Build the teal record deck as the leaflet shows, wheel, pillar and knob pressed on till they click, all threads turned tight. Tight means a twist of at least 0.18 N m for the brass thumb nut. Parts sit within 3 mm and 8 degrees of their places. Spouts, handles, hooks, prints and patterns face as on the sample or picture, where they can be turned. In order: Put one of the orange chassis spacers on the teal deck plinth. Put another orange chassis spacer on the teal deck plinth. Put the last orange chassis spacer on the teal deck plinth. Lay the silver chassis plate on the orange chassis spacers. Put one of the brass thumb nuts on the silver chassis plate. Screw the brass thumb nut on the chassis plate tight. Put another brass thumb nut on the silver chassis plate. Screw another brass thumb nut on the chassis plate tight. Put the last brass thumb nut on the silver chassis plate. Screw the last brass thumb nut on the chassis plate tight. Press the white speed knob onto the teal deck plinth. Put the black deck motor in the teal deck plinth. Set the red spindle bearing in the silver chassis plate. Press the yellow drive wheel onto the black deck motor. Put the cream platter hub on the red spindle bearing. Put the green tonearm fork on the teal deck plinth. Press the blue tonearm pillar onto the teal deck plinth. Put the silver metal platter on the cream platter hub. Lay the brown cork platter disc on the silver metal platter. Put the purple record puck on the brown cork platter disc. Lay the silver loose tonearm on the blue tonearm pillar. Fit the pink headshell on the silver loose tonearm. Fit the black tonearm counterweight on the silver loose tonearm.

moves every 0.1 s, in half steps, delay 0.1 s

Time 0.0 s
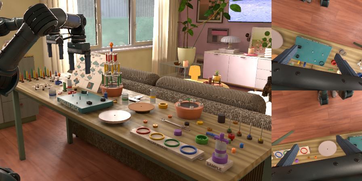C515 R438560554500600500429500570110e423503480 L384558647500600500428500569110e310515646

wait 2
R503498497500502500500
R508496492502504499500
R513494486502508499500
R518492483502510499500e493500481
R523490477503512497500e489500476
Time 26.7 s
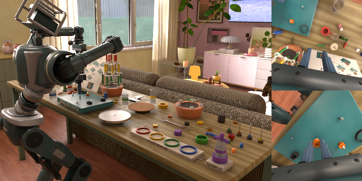C515 R411619673501600500481500598020e470538635 L401579734499600500428499570032e327529745

R501504502
R500508500
R500510500
R500510500
R500510500
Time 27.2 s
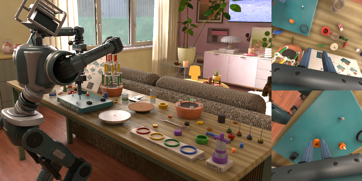C515 R411621673501600500481500598020e470539636 L401579734499600500428499570032e328529745

R500510500
R500510500
R500510500
R500510500
R500510500
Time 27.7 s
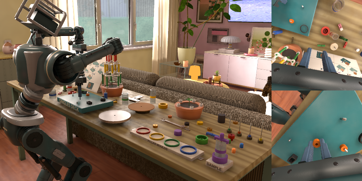C515 R411624673501600500481500598020e470541637 L401579734499600500428499570032e328529745

R500512500
R500510500
R500510500
R500510500
R500510500
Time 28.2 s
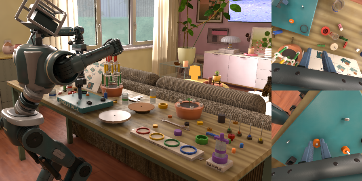C515 R412627673501600500481500598020e470543638 L401579734499600500428499570032e328529745

R500510500
R500510500
R500510500
R500508500
R500500500
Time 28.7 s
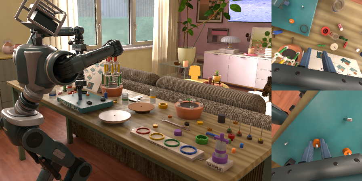C515 R412629673501600500481500598020e470544638 L401579734499600500428499570032e328529745

hold
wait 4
R500500500500500500512
hold
hold
hold
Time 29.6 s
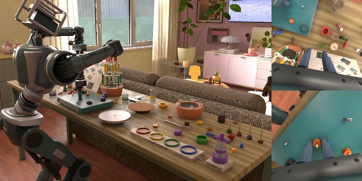C515 R412629673501600500481500598032e470544638 L401579734499600500428499570032e328529745

R501494498
R509474495501506502500
R523456492501516502500
R552458480501532502500
R583466469499546504500
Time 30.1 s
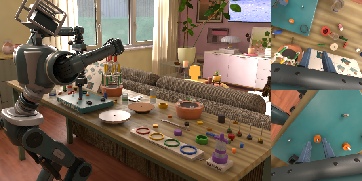C515 R415622672500600501490499599032e475540629 L401579734499600500428499570032e328529745

R604478462499558504500
R609486458499566504500e543496374
R611488458501574504500e530504374
R611490458503578503500e519508373
R613494457504580505500
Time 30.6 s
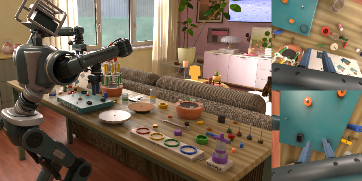C515 R444617661496600503550500587032e485540594 L401579734499600500428499570032e327529745

R611494459504584505500
R612496461503586503500
R610498462504586501500
R610500462506584498500e484518428
R609500460506584498500e483518438
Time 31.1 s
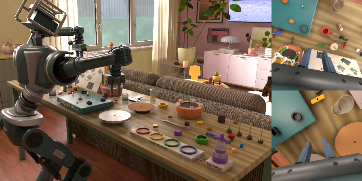C515 R475616649497599511597500523032e483547567 L401579734499600500428499570032e327529745

R610502462506586498500e485516452
R611504459506586498500
R613504459505584496500
R615508456505584496500e495522483
R617514456503582495500
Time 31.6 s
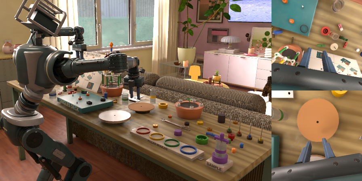C515 R506617637510598514583500444032e480552557 L401579734499600500428499570032e327529745

R617516456502580493500
R615518458502574493500
R611522458502568493500
R605524459500560494500
R592528465500550494500
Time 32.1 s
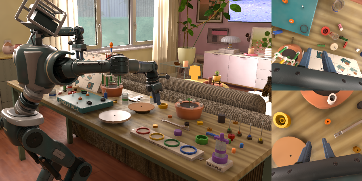C515 R538622624522597505525499403032e483554563 L401579734499600500428499570032e328529745

R563536479501536496500
R534538489499522498500e510504528
R514524498499510498500
hold
R501500502
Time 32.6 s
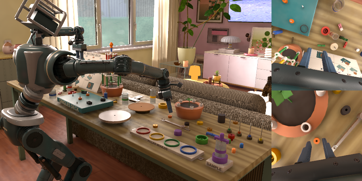C515 R550630619524597499500499400032e485556569 L401579734499600500428499570032e328529745

hold
R501504502500500500510
R497516503
R495528504
R496532501
